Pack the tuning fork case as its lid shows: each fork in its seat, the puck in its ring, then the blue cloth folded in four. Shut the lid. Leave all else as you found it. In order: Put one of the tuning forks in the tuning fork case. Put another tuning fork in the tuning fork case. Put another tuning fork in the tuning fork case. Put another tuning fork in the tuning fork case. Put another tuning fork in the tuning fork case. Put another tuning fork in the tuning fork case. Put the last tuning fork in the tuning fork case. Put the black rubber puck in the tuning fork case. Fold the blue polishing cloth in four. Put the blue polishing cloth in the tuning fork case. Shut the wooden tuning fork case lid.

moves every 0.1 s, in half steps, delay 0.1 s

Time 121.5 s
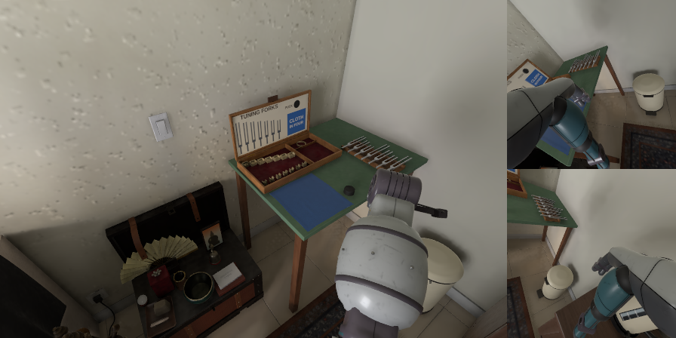C538 R703633332500600500537500593119t521486652i530630654m506630655e794595253 L583648368500600500464500407119t521513652i530370654m506370654e526627246

hold
B502500502
B507501508
B515502517
B522503526
B530504535
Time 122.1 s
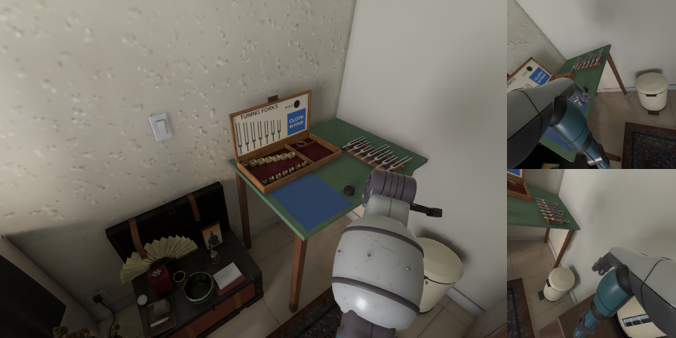C538 R698632339500600500533500595119t521486652i530630654m506630655e793595265 L576648370500600500468500405119t521513652i530370654m506370654e525627245

B536506542
B543507550
B548508556
B553509563
B558511568
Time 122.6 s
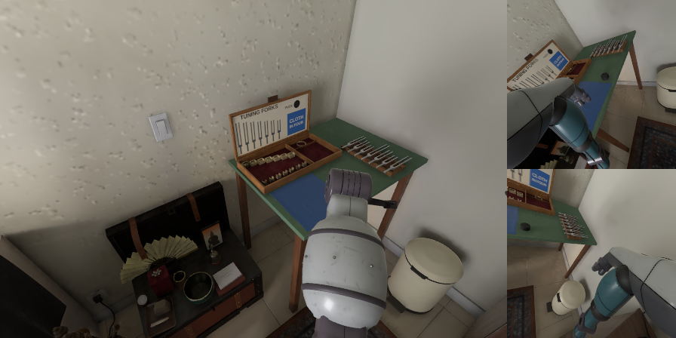C538 R672633367500600500514500599119t521486652i530630654m506630655e779595312 L547648374500600500486500401119t521513652i530370654m506370654e520627242

B562512573
B565512577
B568513580
B570513583
B571514584
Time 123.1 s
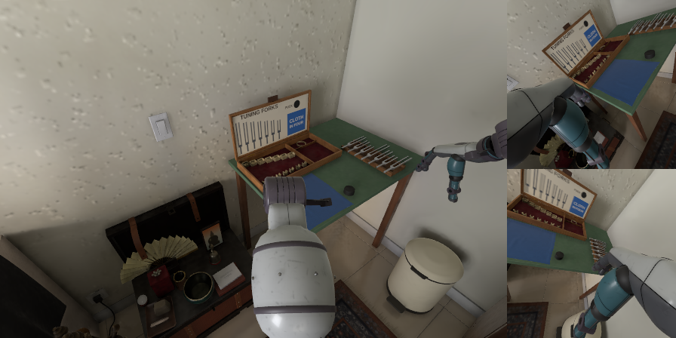C538 R625633399500600500485500599119t521486652i530630654m506630655e743595377 L502648371500600500515500401119t521513652i530370654m506370654e514627236

B571514584
B570514583
B569513582
B567513580
B565512577
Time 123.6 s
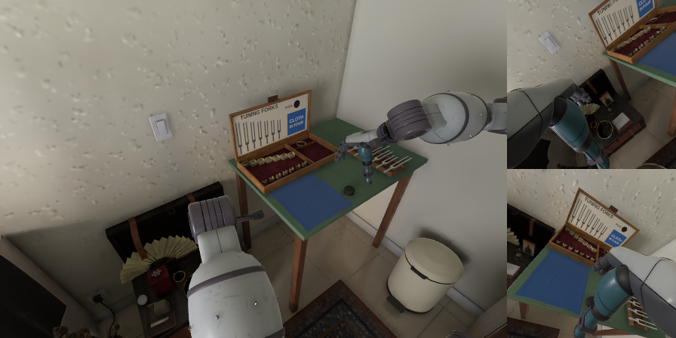C538 R566633417500600500456500590119t521486652i530630654m506630655e685595432 L458648353500600500544500410119t521513652i530370654m506370654e510627228

B562511572
B557510567
B552510562
B547508556
B541507548
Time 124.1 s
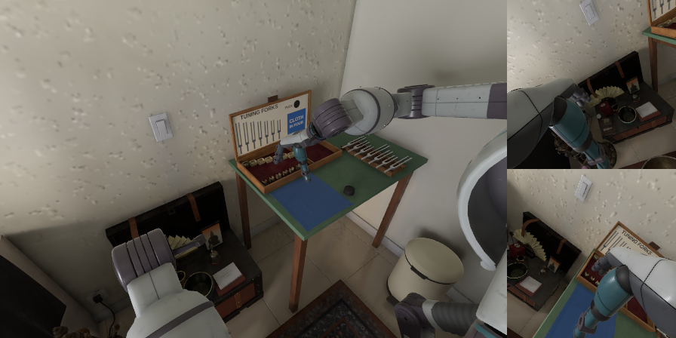C538 R517633418501600500435500576119t521486652i530630654m506630655e629595461 L427649329500600500565500424119t521513652i530370654m506370654e509627221

B535505541
B528504533
B521503525
B514502516
B506500507
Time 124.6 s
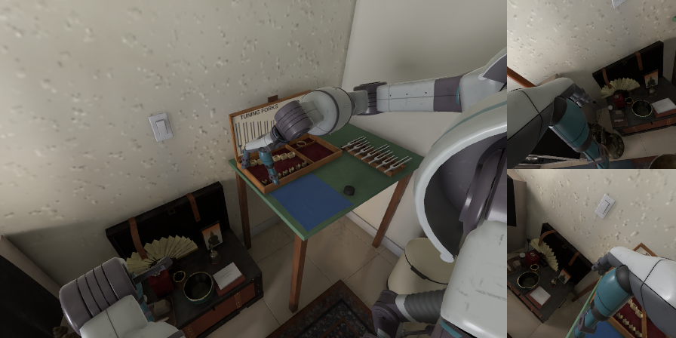C538 R494633414501600500427500569119t521486652i530630654m506630655e601595470 L416649316500600500573500432119t521513652i530370654m506370654e509627218

hold
hold
hold
hold
hold
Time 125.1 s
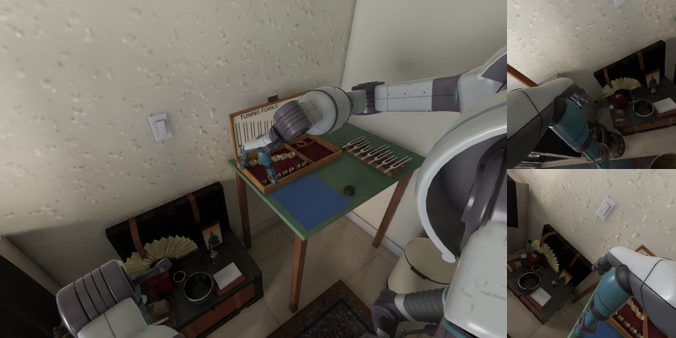C538 R495633414500600500427500569119t521486652i530630654m506630655e601595470 L416648315500600500573500432119t521513652i530370654m506370654e509627218

hold
R502500500
R506498502498500500500
R510500504e516516498
R512502506496500502500e522526496
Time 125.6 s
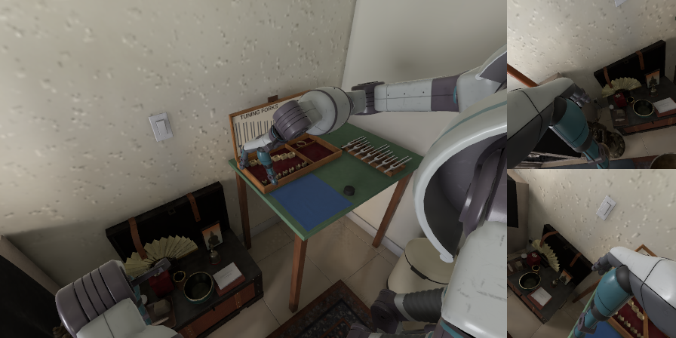C538 R495633414500600499427501568119t521486652i530630654m506630655e602596470 L416648315500600500573500432119t521513652i530370654m506370654e509627218

R516502508496500502500e530532495
R520500512494500502500e534534495
R524500516494500502500e540536493
R530504517494502502500e546540491
R534502521494502502500e552542489
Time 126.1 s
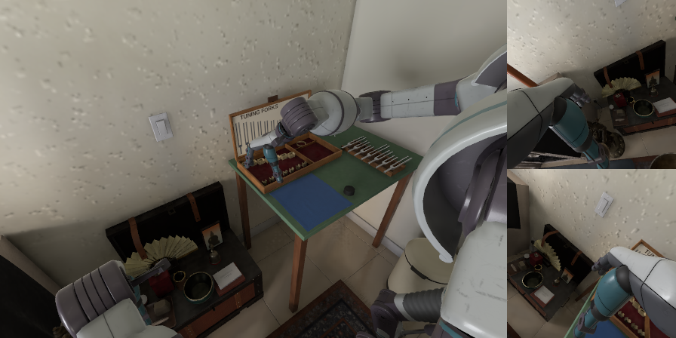C538 R501633417498600494427503569119t521486652i530630654m506630655e612605469 L416648315500600500573500432119t521513652i530370654m506370654e509627218

R538504525494502502500e558544487
R543506531496502502500e564544485
R547504535498504502500e568542483
R551506537498504500500e570540483
R555508539498504500500e572538481
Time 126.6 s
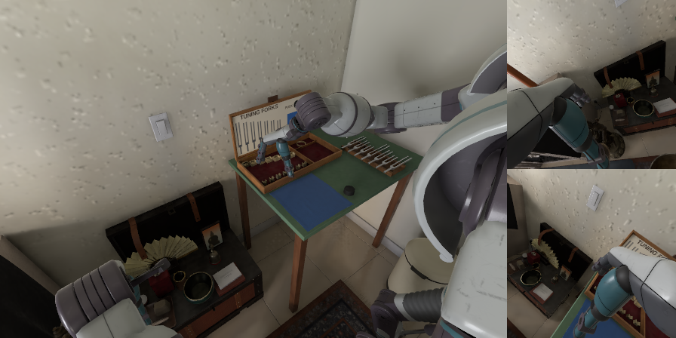C538 R513634425496599490429504570119t521486652i530630654m506630655e630616465 L416648316500600501573500432119t521513652i530370654m506370654e509627218

R559508541500504500500e576534479
R561504541502504500500e576530479
R563504543504504500500e574524479
R563506541504506498500e572522479
R563504539504506498500e568516479
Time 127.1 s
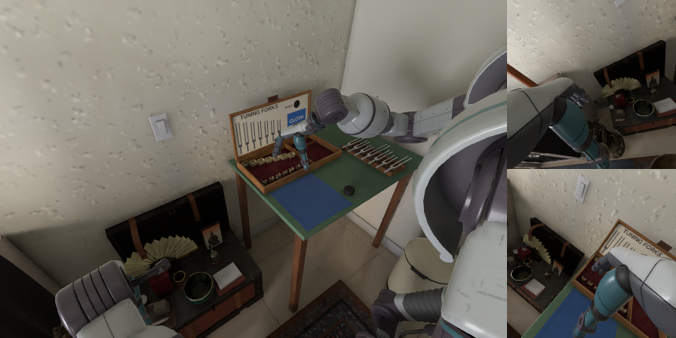C538 R529635437496600492432503573119t521486652i530630654m506630655e650624459 L416648315500600501573500432119t521513652i530370654m506370654e509627218

R561504537506504498500e566512479
R559504533506502496500e562510479
R555500531506504496500e554504481
R550500527506504496500e548502485
R544502523506502496500e542502487
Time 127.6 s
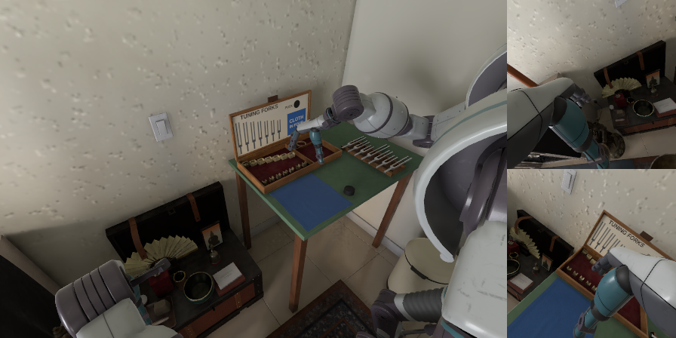C538 R544636446498600496434501575119t521486652i530630654m506630655e667626454 L416648315500600500573500432119t521513652i530370654m506370654e509627218

R536500519506502496500e534500489
R528498515e526498492
R522498512504500498500e520498494
R516502506e512498494
R508498504
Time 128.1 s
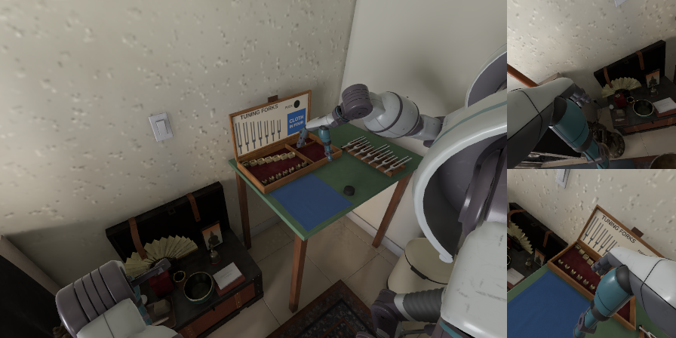C538 R552635449500600500435500576119t521486652i530630654m506630655e674626452 L416648315500600500573500432119t521513652i530370654m506370654e509627218

hold
hold
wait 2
Ri499500500m500494500
Ri496500500m500465495
Ri494500499m501435470
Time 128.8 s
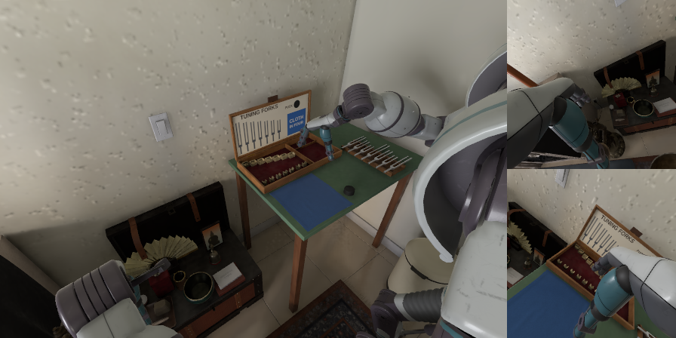C538 R552635450500600500435500576119t521486652i529630654m506627654e675625451 L416648315500600500573500432119t521513652i530370654m506370654e509627218

Ri493500499m502436449
Rm503461447
Rm502487467
hold
Rm500499496
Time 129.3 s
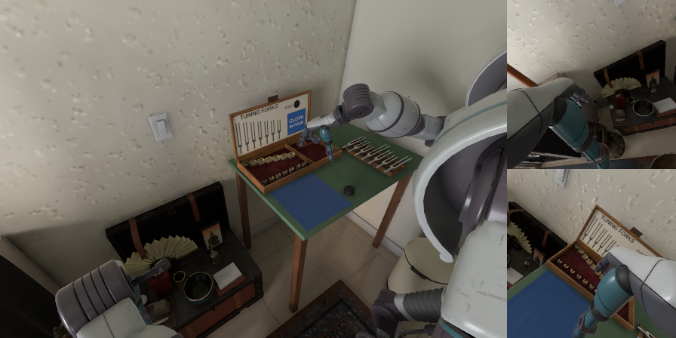C538 R552636450500600500435500576086t521486652i522630653m508555596e675625451 L416648315500600500573500432119t521513652i530370654m506370654e509627218

hold
R504500504t500502501i500491502m500500499
R520500514500502498500t500506501i500487502
R542498525500504498500t500509501i500485501
R565496541500504500500t500511501i500488500
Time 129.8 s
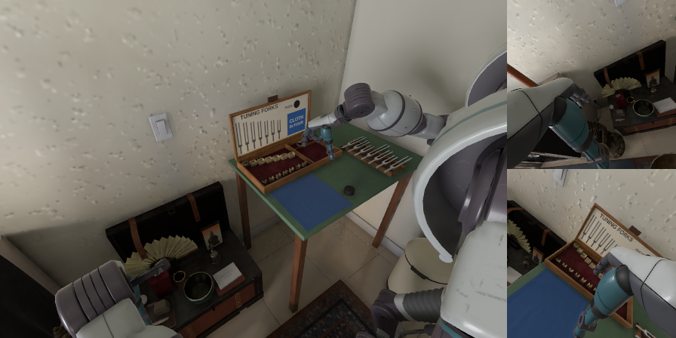C538 R556635452501600500436500577075t522490653i522617655m508554593e680622452 L416649315500600500573500432119t521513652i530370654m506370654e509627218

R581496549500504502500t500511501i500489500
R587498552500504500500i500490500
R583498551500504500500t500504498i500489500
R567498543500504500500t500506499i500489500
R553498533500504500500t500509499i500489500e568412497
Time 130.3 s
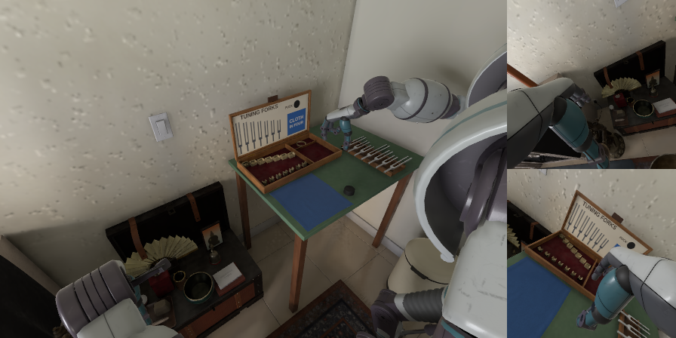C538 R577635465500600500438500579053t522504653i522600654m508554593e708600450 L416648316500600501573500432119t521513652i530370654m506370654e509627218

R547498529t499510500i500489500e556418495
R547496531500502498500t500511500i501489500e548458479
R553496533500504500500t500511500i501489500e541522447
R559498535500504500500t500512500i501490500e539558427
R567498541502504498500t500511500i500496500e541552425
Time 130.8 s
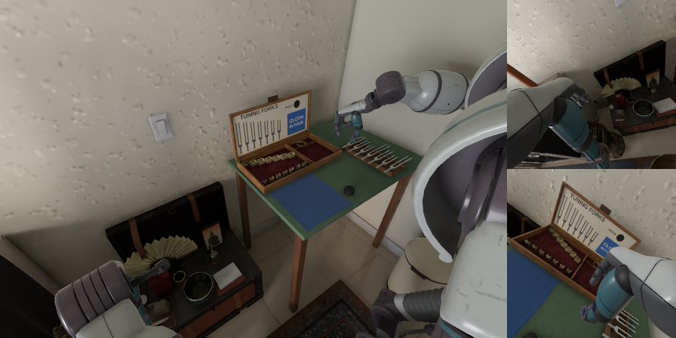C538 R591634474500600500441500580028t521520653i523583655m509554593e721596440 L416649315500600501573500432119t521513652i530370654m506370654e509627218

R577498549502506498500t500510500i500497500e541532427
R587500554500506498500t500510500
R589498554500506498500t500506500i500501500
R589498554t500504499i501494499m500500499
R587500554502504498500t500499500i500500501m500500499
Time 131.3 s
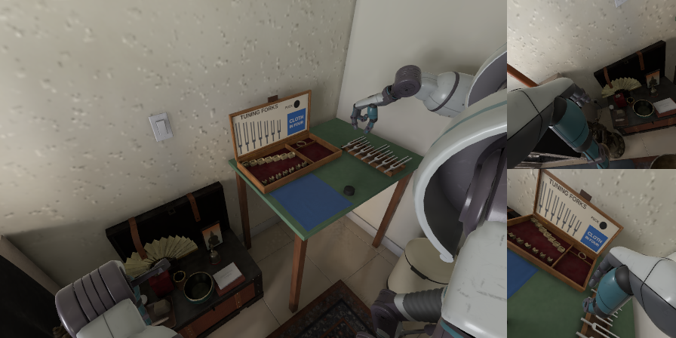C538 R613633488500600500444500583015t521532653i523580654m509554593e731604420 L416648315500600501573500432119t521513652i530370654m506370654e509627218

R587504556502506498500t500502500i500499500m499500500
R587512556500506498500t500503501m500500501
R583524555500506500500t500504500
R579538551t500507498i501492498m500500498e513508460
R569556543502504498500t500501500i500501500m500500499e509508466
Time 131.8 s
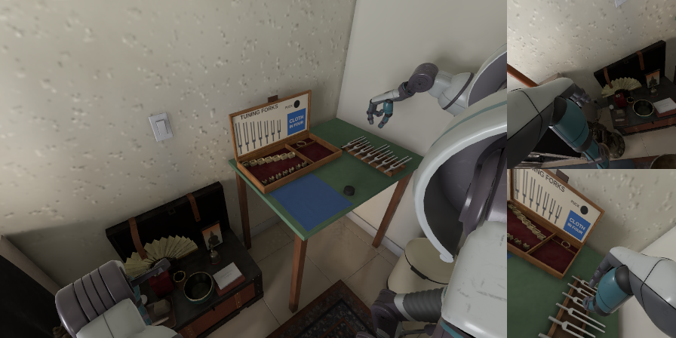C538 R636638502500600500448500585009t522536653i524578654m508554593e735607407 L416648315500600500573500432119t521513652i530370654m506370654e509627218

R553576533502504498500t500504499i500498499e503514470
R536590525t501508499i501495499m500500497
R526596518500502500500t501512497i501490497m500500496
R516592512t501508498i501492498
R510582508t499492502i499509502m500500503
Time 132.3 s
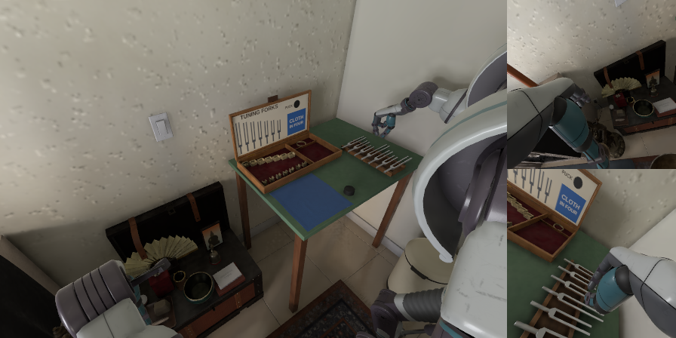C538 R646661509500600499450501586000t523547650i525568652m508554588e735612401 L416648316500600500573500432119t521513652i530370654m506370654e509627218

R506566506m500500503
R502548502
R500528500i499503501m500500502
hold
R500502500
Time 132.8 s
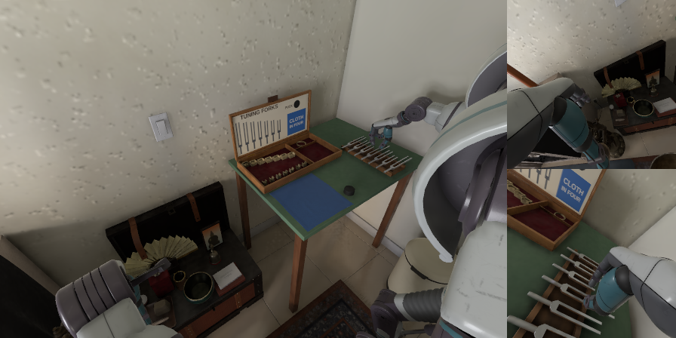C538 R647672509500600500450501586010t521537653i523580655m508554593e733616399 L416648316500600500573500432119t521513652i530370654m506370654e509627218

hold
hold
R500514494502502500500
R500526490
R500528492
R500522498
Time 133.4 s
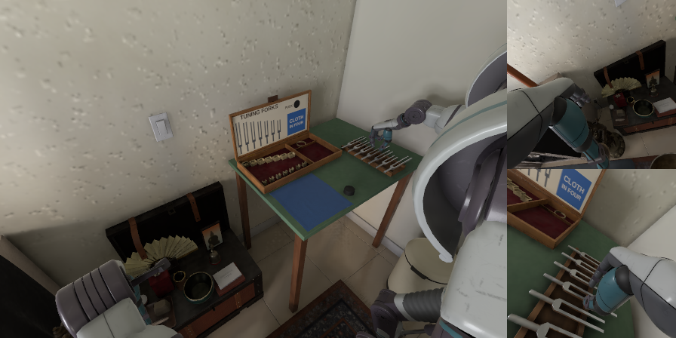C538 R647675508500600501450500587010t521537653i523580655m508554593e733618397 L416648315500600500573500432119t521513652i530370654m506370654e509627218

R500518500
R500516500
R500514500
R500512500
hold
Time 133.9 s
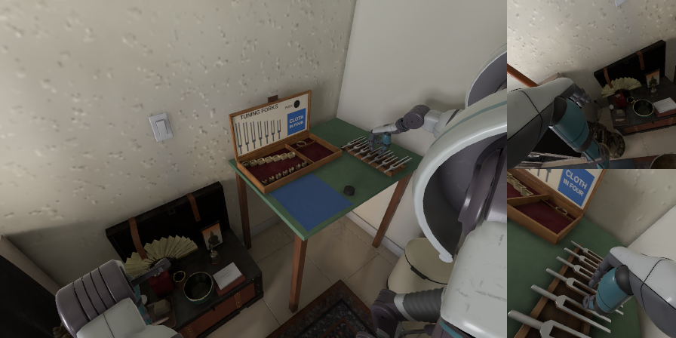C538 R647680508500600501450500587010t521537653i523580655m508554593e732619396 L416648315500600500573500432119t521513652i530370654m506370654e509627218

hold
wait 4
R502500498
hold
R500500500
hold
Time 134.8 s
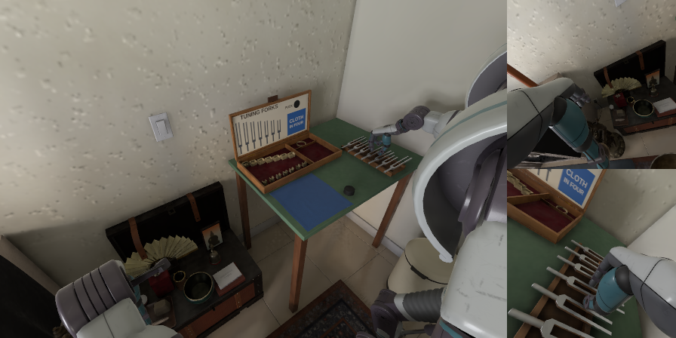C538 R647680508500600501450500587010t521537653i523580655m508554593e732619396 L416648315500600500573500432119t521513652i530370654m506370654e509627218

Rt500503500i500498500
Rt500505500i501495500
Rt500505499i500496499m500500499
Rt501510497i502491497m500500496
Rt501516495i502485495
Rt502516495m500500496
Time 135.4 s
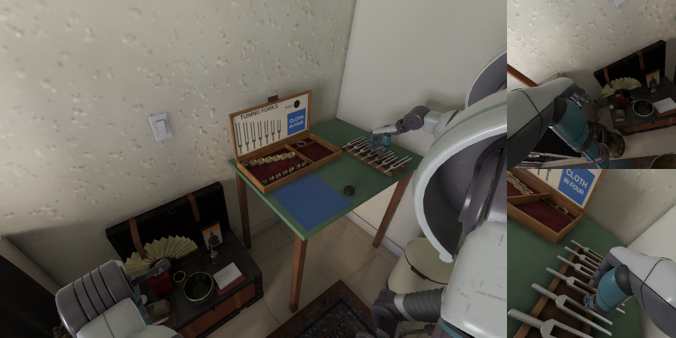C538 R647680508500600501450500587005t521540653i524577654m509554590e732619396 L416648315500600500573500432119t521513652i530370654m506370654e509627218

R500496500m500500496
R500476500m500500496
R496454498i503485495m500500496
R482444494500494502500t502514496m500500496
R462450491500488504500
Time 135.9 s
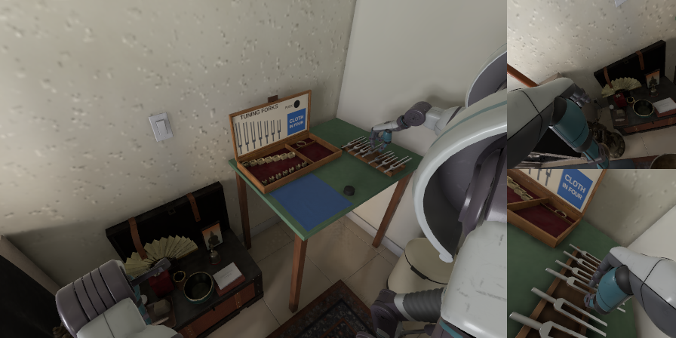C538 R645672507500600501449499586005t521541653i524577654m509555584e733617397 L416648316500600500573500432119t521513652i530370654m506370654e509627218

R432470485500480504500m500500496
R408490480500472506500
R396500478500468508500
R392500476500468510500m500501498
R390498474500468510500
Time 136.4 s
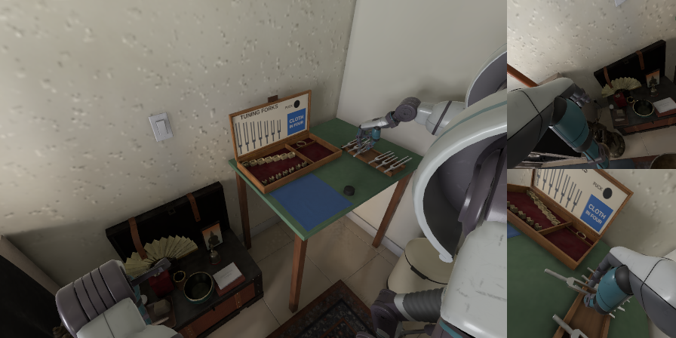C538 R621669502494600501430495571005t521540653i525577654m509555580e730614409 L416648316500600500573500432119t521513652i530370654m506370654e509627218

R392500474500468510500
R392500476500468510500
R390500476500468510500
R390500476500468510500
R392500476500466510500
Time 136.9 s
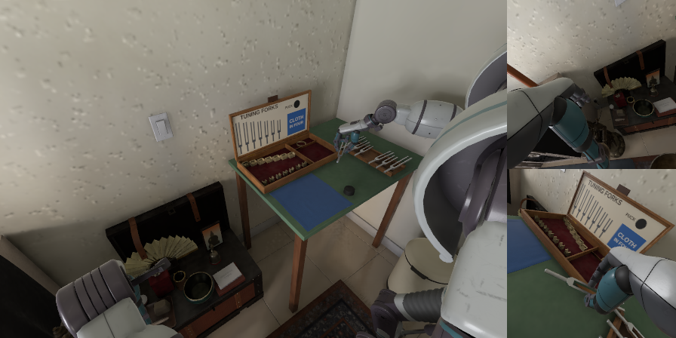C538 R592669495488599499413490548006t521540653i525577654m509556579e720614427 L416648316500600500573500432119t521513652i530370654m506370654e509627218

R392500476500466510500
R390500476500468510500
R390500476500468510500t503515496i501486496
R390500476500468510500e415546532
R390500476500468510500e406552526
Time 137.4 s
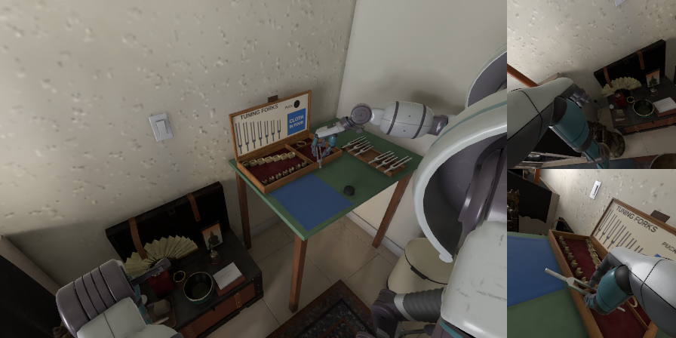C538 R563669489482598495403483520005t522541653i524577654m509556579e701620440 L416648316500600500573500432119t521513652i530370654m506370654e509627218

R388500476500468510500
R390500476502468510500
R390498476502468510500
R390498476500468510500
R390498476500468510500
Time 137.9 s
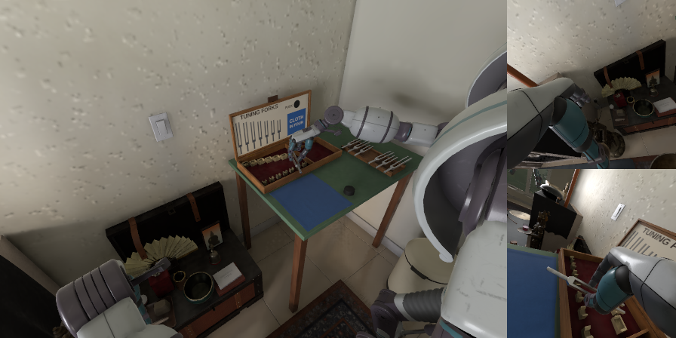C538 R533669482476596489404475491005t522541653i523578655m509556579e673631447 L416648316500600500573500432119t521513652i530370654m506370654e509627218

R392500476500468508500
R392500476502468508500
R392500478502468508500
R394500478500470508500
R408508484500474506500
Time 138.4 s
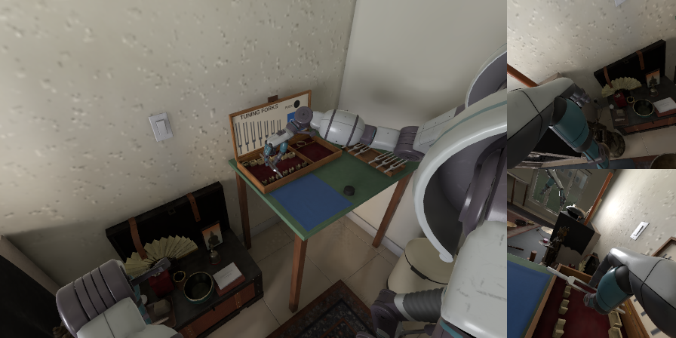C538 R504669476473595482413468463005t522541653i523578655m509556579e640635450 L416648316500600500573500432119t521513652i530370654m506370654e509627218

R426516491502480506500
R454524501502488504500
R476526506
R492518504500500500500
hold
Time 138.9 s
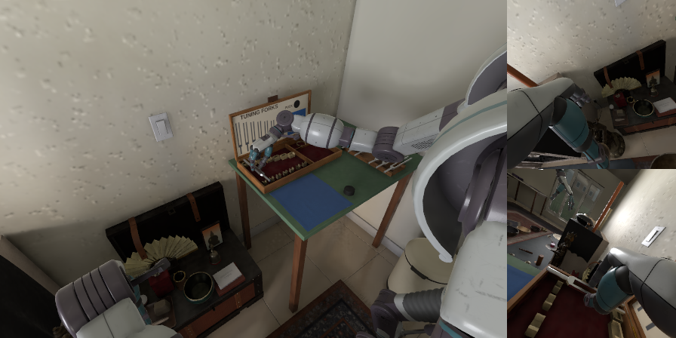C538 R493675475473594479418466454005t522541653i523578655m509556579e625635449 L416648316500600500573500432119t521513652i530370654m506370654e509627218

hold
hold
R500506502
R498514504500502500500
R498518504
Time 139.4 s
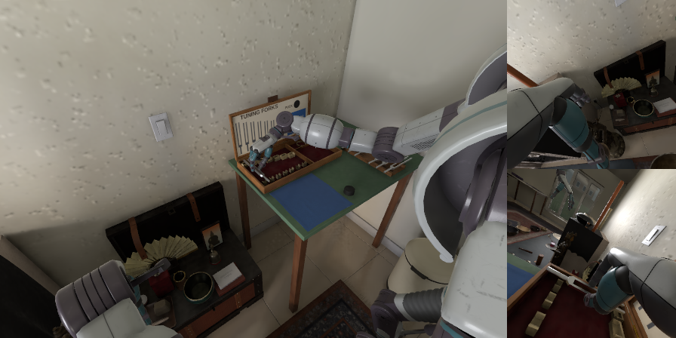C538 R493676476473594480418466454005t522541653i523578655m509556579e625635449 L416648315500600500573500432119t521513652i530370654m506370654e509627218

R498516502
R498510502502500502500
R498508502504500502500
R500508502504500504500
R500508500504500504500
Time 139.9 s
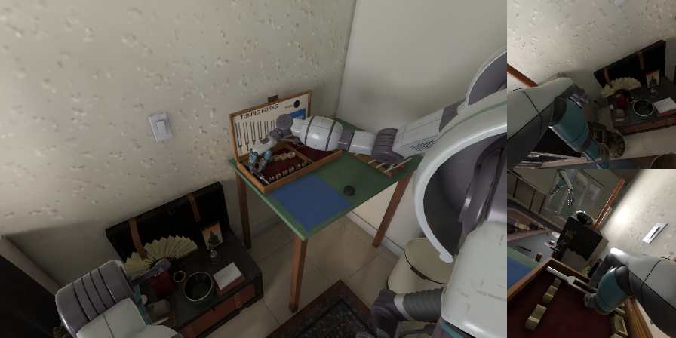C538 R492679476471594482418466454005t522541653i523578655m509556579e624636448 L416648315500600500573500432119t521513652i530370654m506370654e509627218

R502506500504500502500
R500504500504500502500
hold
hold
R500500500
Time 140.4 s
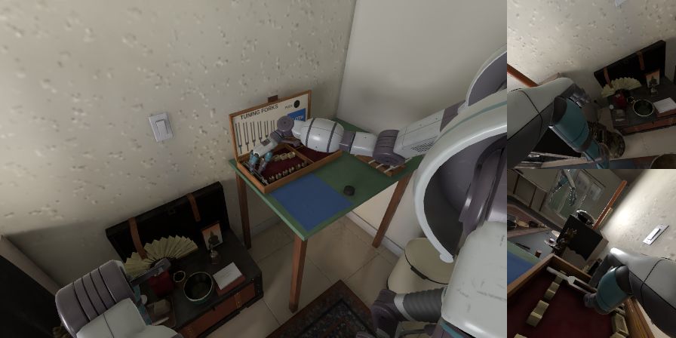C538 R492680476470594484419466453005t522541653i523578655m509556579e625637447 L416648315500600500573500432119t521513652i530370654m506370654e509627218

hold
Rt502510497i502488497
Rt501504499i501496499
Rt500499500i500501500
hold
Rt500499500
Rt500499500i500501500
Rt500498500i499502500
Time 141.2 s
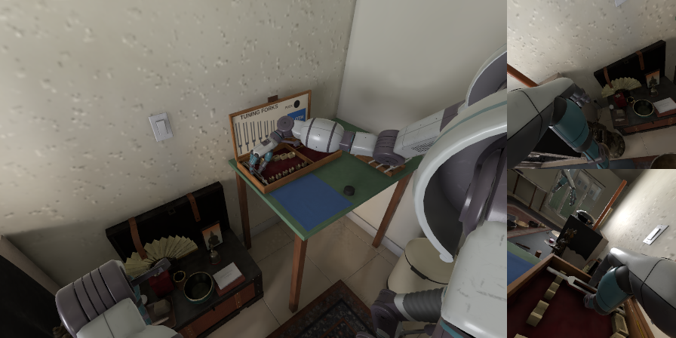C538 R492680476470594484419466453008t522539653i523580655m509556579e625637447 L416648315500600500573500432119t521513652i530370654m506370654e509627218

Rt500498500
Rt500497500i499502500
hold
Ri500502500
Rt501498500
Ri500503499
hold
R502498500i499503500
R506484502t499497501i499504501m500499514
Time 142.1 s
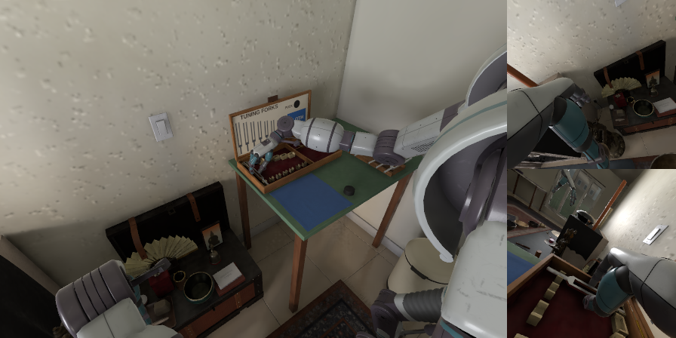C538 R492680476470594484419466453012t522536652i523581653m509556579e626637447 L416648316500600500573500432119t521513652i530370654m506370654e509627218

R508466504t500504499i500499500m500499513
R510450506500502500500t500510498i501491498m500499507
R516448504500504500500t501516496i502485497m500500496
R540462501500510498500t499496501i499504501m500500502
R566480501498516496500i499506502
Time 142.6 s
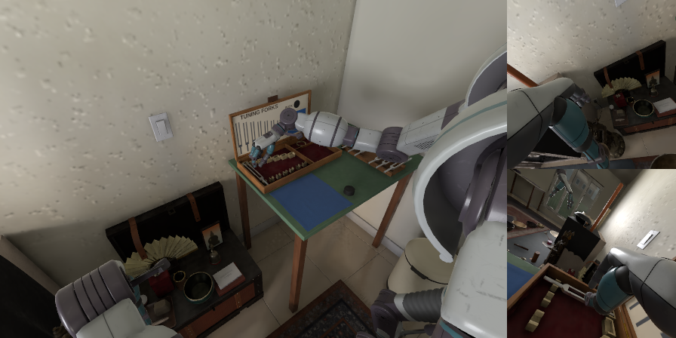C538 R497669477470594486417467456000t522546650i524574652m509554587e633635450 L416649315500600500573500432119t521513652i530370654m506370654e509627218

R592492502496522494500m500500503
R606496502498526494500t500495501m500501502
R610502500498528494500
R608502500496530494500m500500502
R608502500496528494500
